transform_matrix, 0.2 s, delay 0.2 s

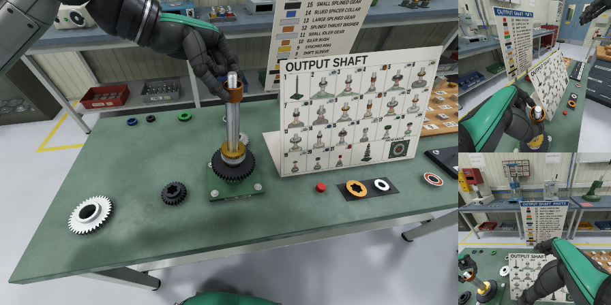R 502 -258 461, 0 61 -79, 100 0 0, 96, tips 15 -12 123, 21 106 124, 4 106 125, -13 107 122, -28 104 102. L 473 42 278, -26 -56 -79, -91 42 0, 17, tips 15 -25 124, 16 -69 125, 6 -45 62, -10 -42 56, -22 -41 51. Base. Camera 193 10 430, 66 9 -75, 11 -99 -3
right matrix: -0.004 1.000 0.002 0.502 0.789 0.002 0.614 -0.258 0.614 0.004 -0.789 0.461; gripper: 0.096; thumb: 0.015 -0.012 0.123; index: 0.021 0.106 0.124; middle: 0.004 0.106 0.125; ring: -0.013 0.107 0.122; little: -0.028 0.104 0.102
left matrix: -0.327 -0.909 -0.259 0.473 -0.718 0.417 -0.557 0.042 0.614 0.003 -0.789 0.278; gripper: 0.017; thumb: 0.015 -0.025 0.124; index: 0.016 -0.069 0.125; middle: 0.006 -0.045 0.062; ring: -0.010 -0.042 0.056; little: -0.022 -0.041 0.051
base: 0.000 0.000 0.000

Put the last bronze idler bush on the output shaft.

left matrix: -0.327 -0.909 -0.259 0.472 -0.719 0.417 -0.556 0.041 0.614 0.004 -0.790 0.239; gripper: 0.002; thumb: 0.017 -0.047 0.117; index: 0.018 -0.048 0.118; ring: -0.010 -0.042 0.057; little: -0.021 -0.041 0.051
